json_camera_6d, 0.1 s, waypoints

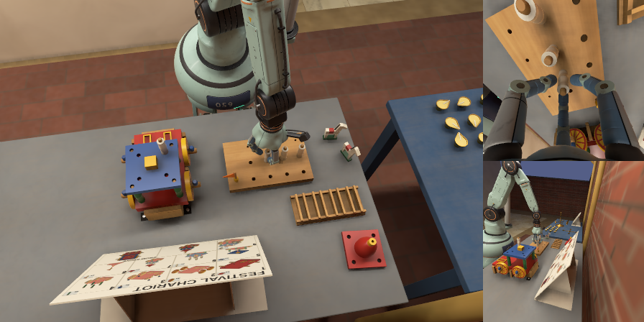R 76 -24 1022, 0 46 89, -66 67 -34, 26, tips 0 -21 147, 18 10 147, -18 11 146. Base. Camera 968, -1 -46 -89
{"arm": {"position": [0.076, -0.024, 1.022], "rotation": [0.754, 0.583, -0.304, -0.657, 0.671, -0.343], "gripper": 0.026, "thumb": [0.000, -0.021, 0.147], "index": [0.018, 0.010, 0.147], "middle": [-0.018, 0.011, 0.146]}, "base": [0.000, 0.000, 0.000]}

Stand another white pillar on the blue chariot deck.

{"arm": {"position": [0.076, -0.024, 1.022], "rotation": [0.754, 0.583, -0.304, -0.657, 0.671, -0.343], "gripper": 0.013, "thumb": [0.000, -0.014, 0.146], "index": [0.011, 0.006, 0.146], "middle": [-0.013, 0.008, 0.146]}, "base": [0.000, 0.000, 0.000]}
